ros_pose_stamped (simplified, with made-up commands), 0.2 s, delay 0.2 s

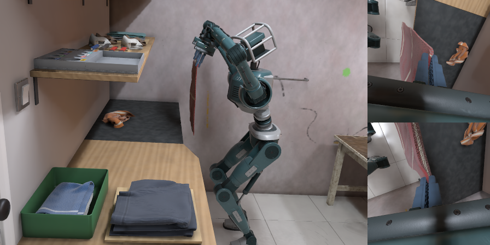R 371 -114 1229, 33 5 -94, 94 0 33, 3. L 373 118 1223, 33 5 -94, 94 0 33, 5. Base. Camera 532 2085 1516, -5 -95 -31, -100 3 6
right_pose: {position: {x: 0.3714, y: -0.1143, z: 1.2293}, orientation: {x: 0.693, y: 0.701, z: 0.137, w: 0.102}}
right_gripper: {position: 0.0030}
left_pose: {position: {x: 0.3733, y: 0.1182, z: 1.2234}, orientation: {x: 0.694, y: 0.699, z: 0.136, w: 0.104}}
left_gripper: {position: 0.0047}
base: {forward: 0.0000, left: 0.0000, turn_left: 0.000}

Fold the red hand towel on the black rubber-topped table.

right_pose: {position: {x: 0.3919, y: -0.1128, z: 1.1748}, orientation: {x: 0.688, y: 0.696, z: 0.143, w: 0.144}}
right_gripper: {position: 0.0000}
left_pose: {position: {x: 0.3935, y: 0.1213, z: 1.1597}, orientation: {x: 0.689, y: 0.695, z: 0.142, w: 0.145}}
left_gripper: {position: 0.0068}
base: {forward: -0.0001, left: 0.0000, turn_left: 0.000}
